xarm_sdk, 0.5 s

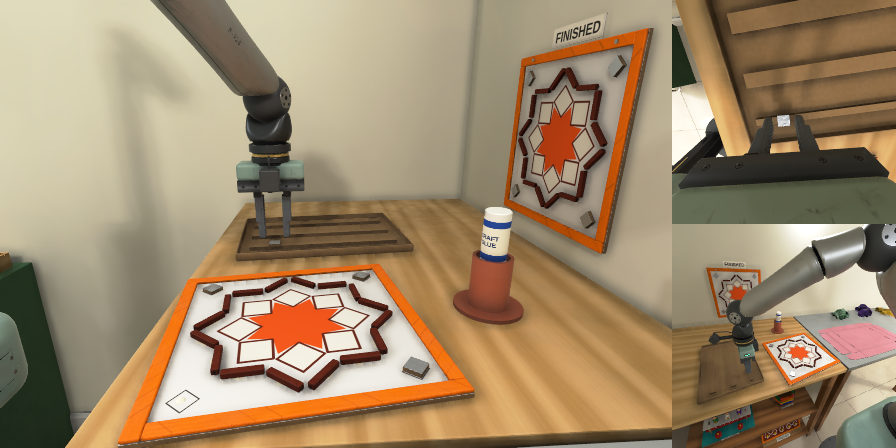R 414 424 819, 0 0 -100, 100 3 0, 31. Base. Camera 492 -230 1024, 5 96 -29, 100 -5 -1
arm.set_servo_cartesian([414.0, 424.2, 819.0, 179.9, 0.0, 91.7])
arm.set_gripper_position(242)
base.move(0.0, 0.0, 0.0)

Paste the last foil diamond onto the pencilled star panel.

arm.set_servo_cartesian([413.1, 424.6, 805.4, 179.9, 0.0, 91.7])
base.move(0.0, -0.2, 0.0)
